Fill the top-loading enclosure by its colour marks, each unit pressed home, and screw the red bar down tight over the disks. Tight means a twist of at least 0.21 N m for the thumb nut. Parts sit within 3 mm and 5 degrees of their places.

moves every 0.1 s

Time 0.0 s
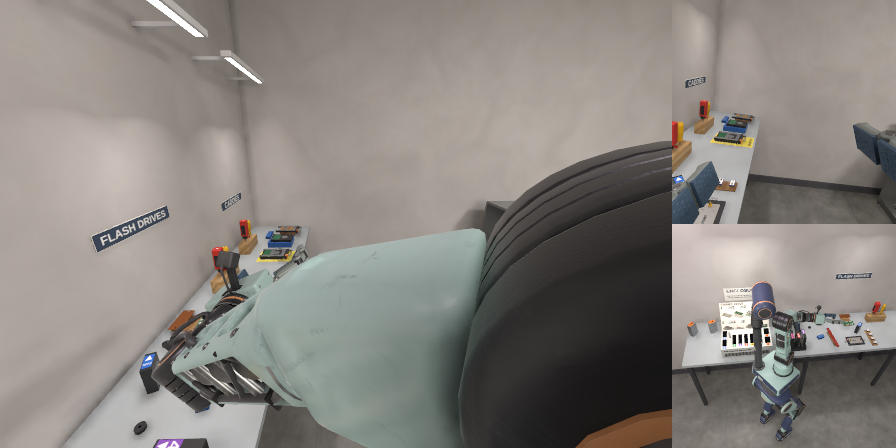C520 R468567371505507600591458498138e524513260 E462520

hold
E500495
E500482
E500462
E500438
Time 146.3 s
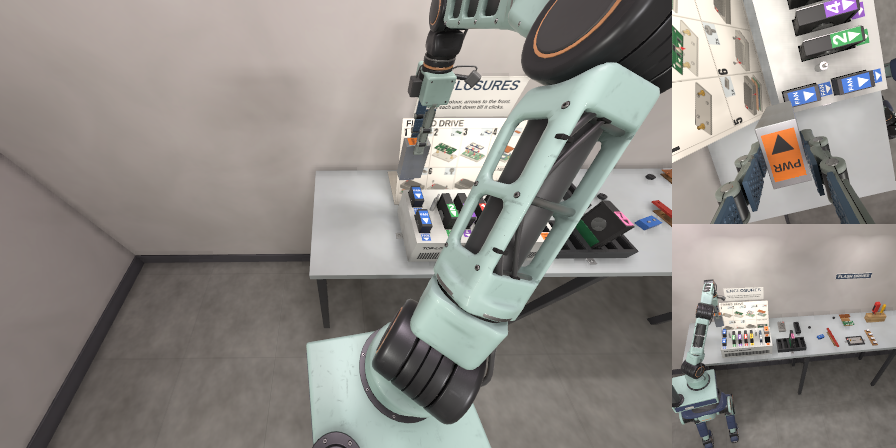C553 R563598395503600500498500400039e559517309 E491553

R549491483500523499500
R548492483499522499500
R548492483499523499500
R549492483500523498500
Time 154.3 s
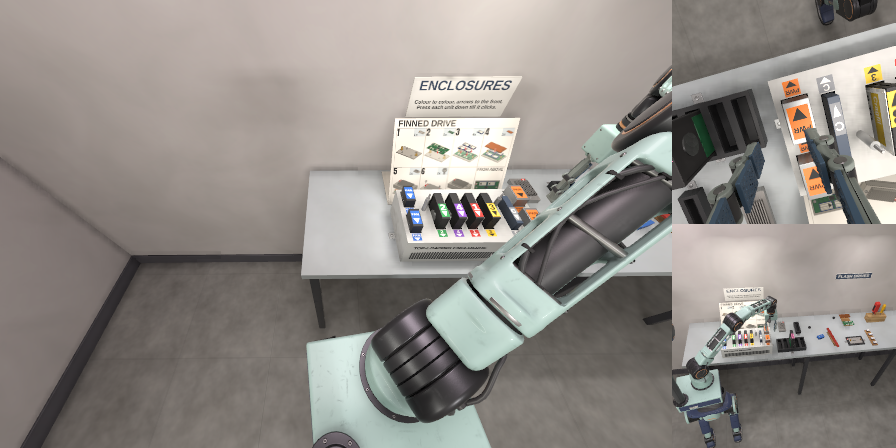C553 R656615362501600501400501499049e592534302 E491553

B497481500
B497479500
B497477500
B496476500
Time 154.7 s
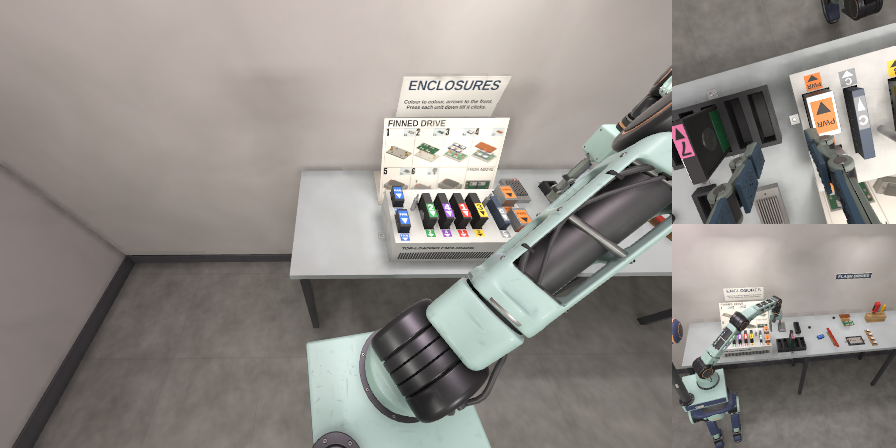C553 R656615362501600501400501499049e592534302 E491553

B496474500
B496472501
B496470501
B495469500
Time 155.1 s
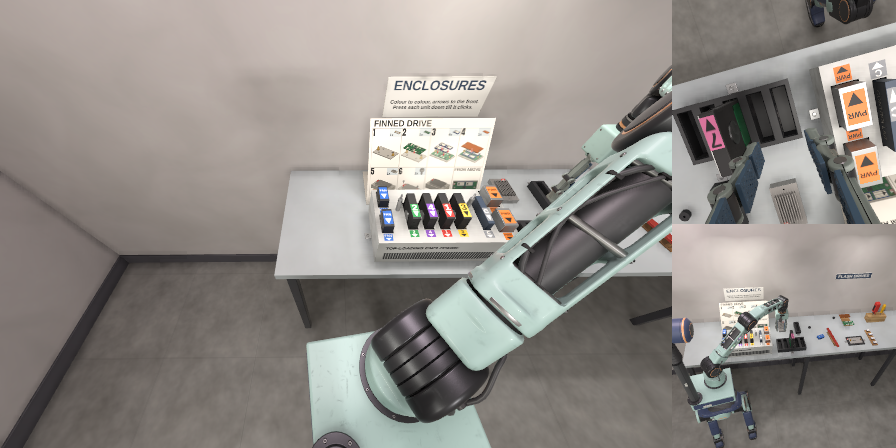C553 R656615362501600501400501499049e592534302 E491553

B495468500
B495467500
B495465500
B494465500
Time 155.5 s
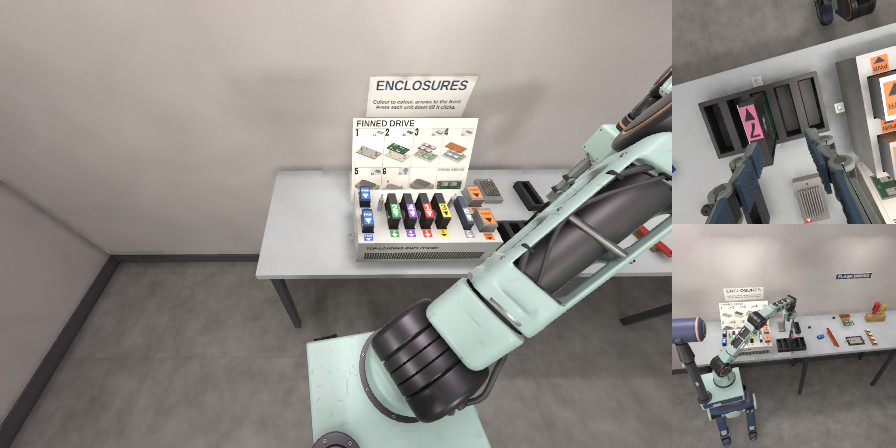C553 R657615362501600501400501499049e592534302 E491553

B494464500
B494463500
B495462500
B494461500
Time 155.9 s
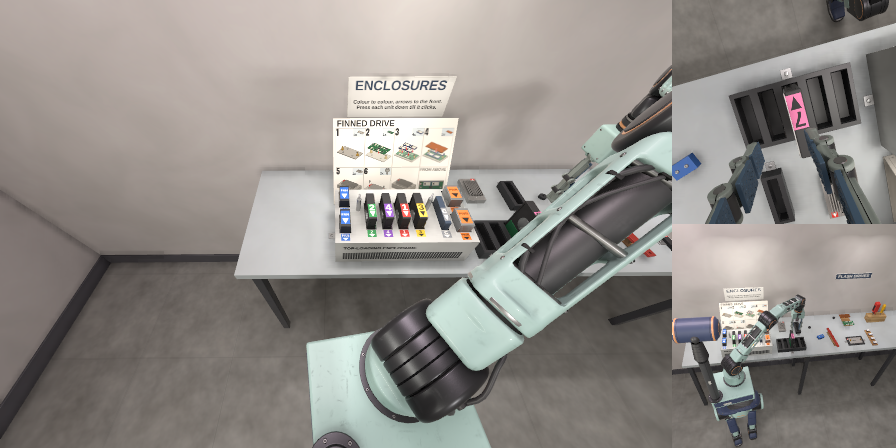C553 R656615362501600501400501499049e592534302 E491553

B494461501
B494461501
B494461500
B494460500
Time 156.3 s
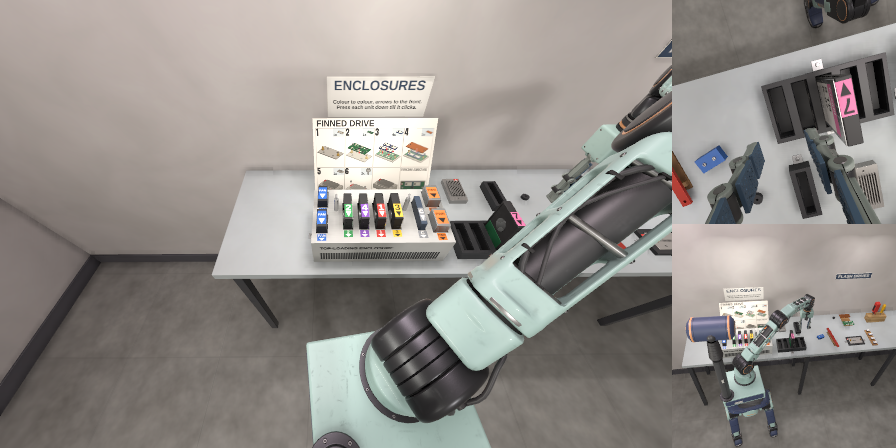C553 R657615362501600501400501499049e592534302 E491553

B494460500
B494460500
B494460500
B494462500
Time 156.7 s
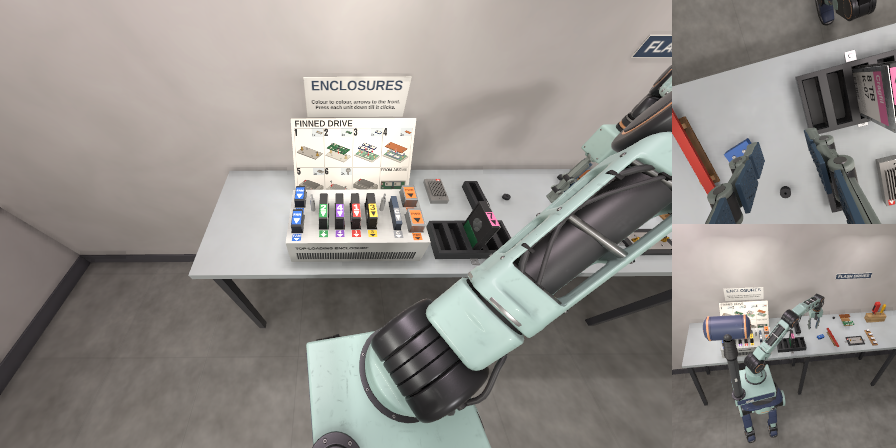C553 R656615362501600501400501499049e592534302 E491553

B494462500
B494462500
B495463501
B495464501
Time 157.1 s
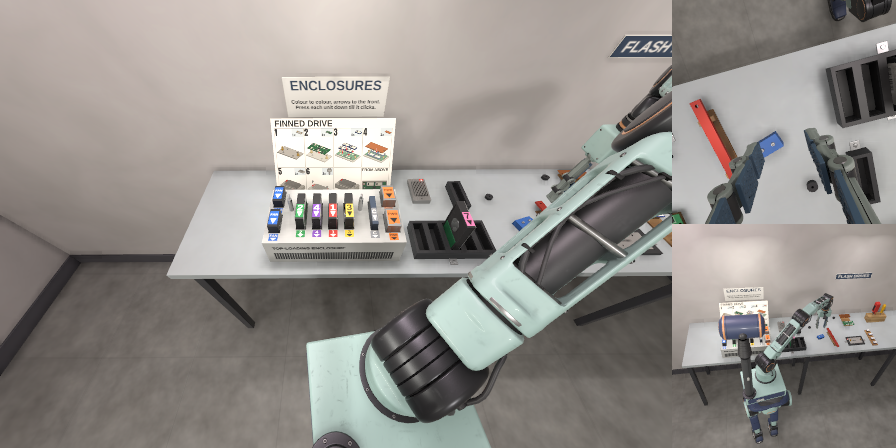C553 R656615362501600501400501499049e592534302 E491553

B495465500
B494465500
B495466500
B495468500
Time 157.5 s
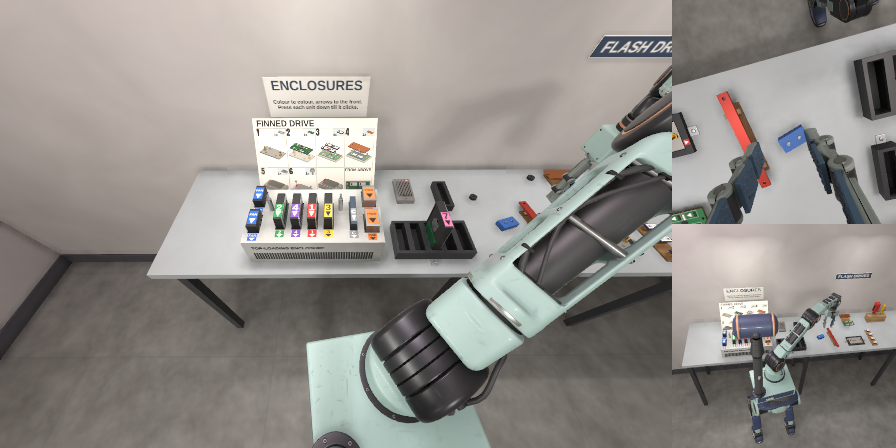C553 R656615362501600501400501499049e592534302 E491553

B495470500
B495472500
B496472500
B496474500
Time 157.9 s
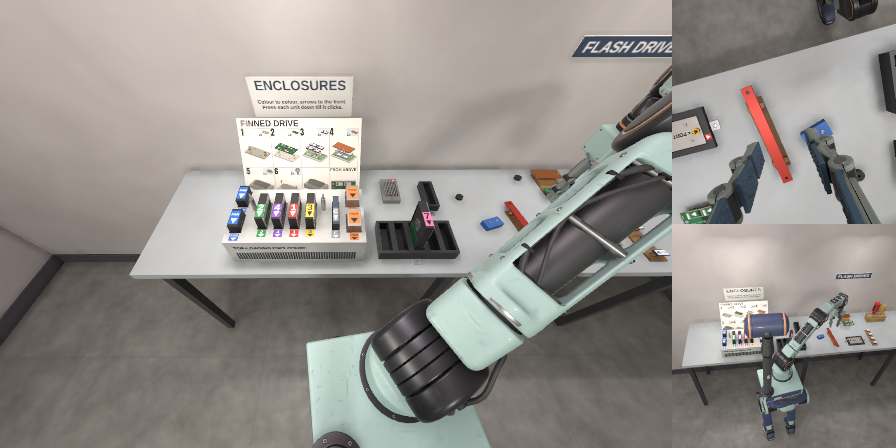C553 R656615362501600501400501499049e592534302 E491553

B497476500
B497478500
B497480500
B497482500
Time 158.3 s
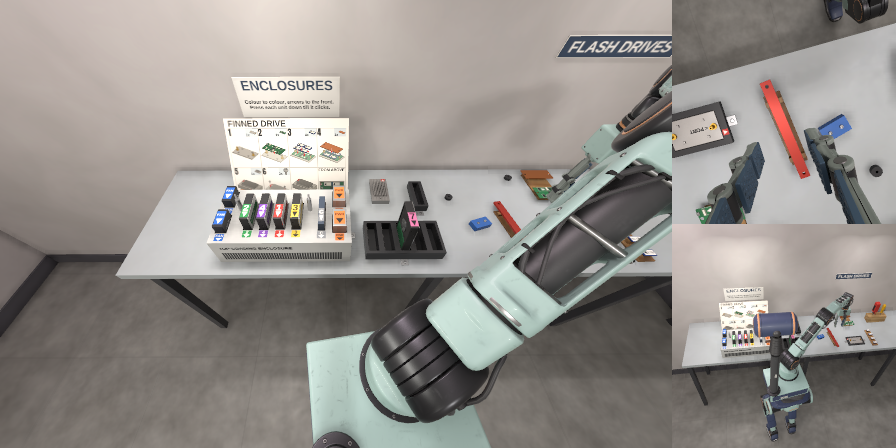C553 R656615362501600501400501499049e592534302 E491553

B497483501
B498485501
B498488500
B499490499
